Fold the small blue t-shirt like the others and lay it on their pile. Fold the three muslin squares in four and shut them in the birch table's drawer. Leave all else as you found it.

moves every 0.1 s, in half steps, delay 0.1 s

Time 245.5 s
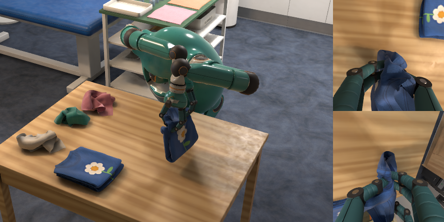C533 R528753638515590459587468462000t500493642i512508644m488510645e474712720 L514753611488597477411500545003t500509642i512489644m488489644e588722645

hold
hold
hold
hold
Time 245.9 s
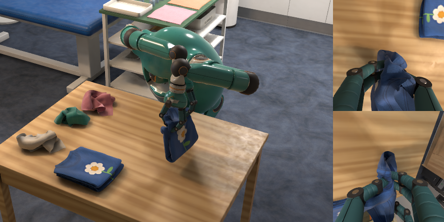C533 R528753638515590459587468462000t500493642i512508644m488510645e474712720 L514753611488597477411500545003t500509642i512489644m488489644e588722645

hold
R491500493498500500500 L491500493
R483500483496500500500 L483500485498500500500
R470500474494502501500 L470500476496500502500
R463500469494502501500 L463500469496500502500
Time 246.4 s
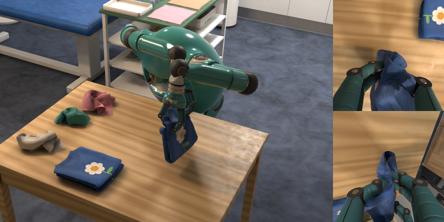C533 R525753636515589457587468463000t500493642i512508644m488510645e472712719 L512753609488596477411500545003t500509642i512489644m488489644e585722643

R459498465494500501500 L459500467496500502500
R457500466492500501500 L459500467496500502500
R457500468492502501500 L457500470496500502500
R457500468492502501500 L457500470494500503500
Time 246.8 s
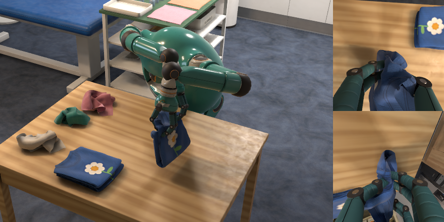C533 R516753628514587453587466464000t500493642i512508644m488510645e469715718 L503753602487596474411500545003t500509642i512489644m488489644e576722640

R457498468492502501500 L457500470
R457498470492502503500 L457500470494500503500
R457500470492500503500 L455500472
R455500470490500501500 L457500472494502503500
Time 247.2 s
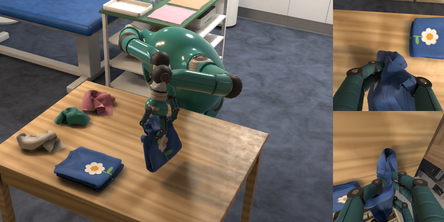C533 R507753621513584448587465465000t500493642i512508644m488510645e467717717 L494753595485595471411500545003t500509642i512489644m488489644e567722637

R455500472490502501500 L455500472494502503500e459494493
R455500472490502501500 L455500472494500503500
R455502470488502501500 L453500472494500501500
R453502470486502501500 L453504470492500501500
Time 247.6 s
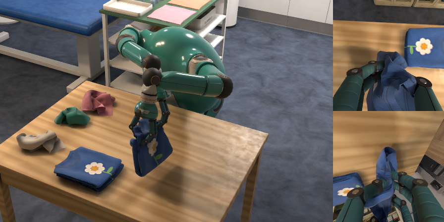C533 R497753615512581442587463467000t500493642i512507644m488510645e463719717 L484752589484593468411500545003t500509642i512489644m488489644e557721635

R453502472486500501500 L453506470492500501500
R451504472486500501500 L453504472492500503500
R451504472486502501500 L452504474492500503500
R454506474486502501500 L452506474492500503500
